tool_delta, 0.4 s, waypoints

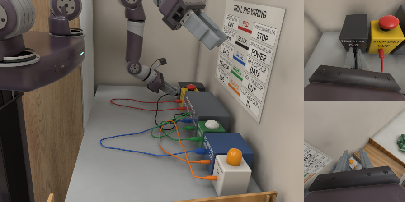R 134 94 573, 70 57 -43, -53 0 -85, 34. L 120 434 1174, 81 55 23, 9 28 -96, 11. Base. Camera 483, 2 38 92, 100 -6 0

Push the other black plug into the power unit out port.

R500500500500500500500 L508499509500501500489 B500500500
